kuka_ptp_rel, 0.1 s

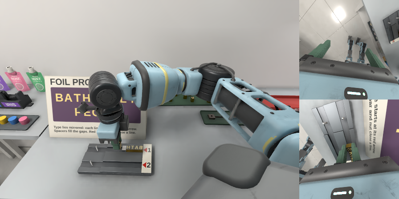R joints 115 38 -81 110 87 -96 23, 478 -149 861, -1 1 -100, 75 -66 -1, 16. L joints 157 48 -85 115 126 -107 74, 380 209 1106, -1 0 -100, 0 -100 0, 110. Torso joints 337. Base. Head -40 38. Camera 203 -56 1251, 60 -51 -61, -64 -76 0

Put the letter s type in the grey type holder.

R: PTP_REL {A1 -0.37, A2 0.11, A3 -0.22, A4 0.10, A5 -0.42, A6 0.32, A7 -0.04}
R: GRIP(0.0)
